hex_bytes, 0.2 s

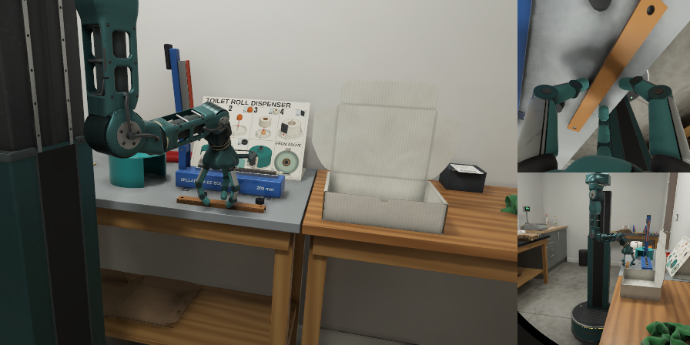R -92 348 1000, 0 100 0, -22 0 -98, 54, tips 0 -35 153, 30 18 153, -31 18 153. Base. Camera 373, 1 26 97, 100 -4 0

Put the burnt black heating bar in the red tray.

801753695800800800AF1800811800800800800800800800800800800
